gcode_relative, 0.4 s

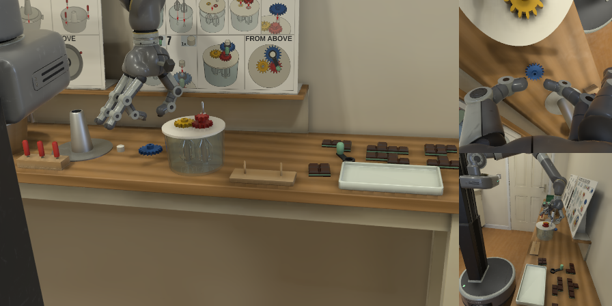R 644 -72 98, -3 2 -100, -69 72 4, 28, tips 0 -26 158, 30 124 157, 0 25 161, -30 121 160. Camera -629 -432 523, 92 13 -38, 12 -99 -5

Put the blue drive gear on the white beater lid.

G91 G1 X12.4 Y15.3 Z-43.9 A0.1 B-0.2 C-4.7 S27.9
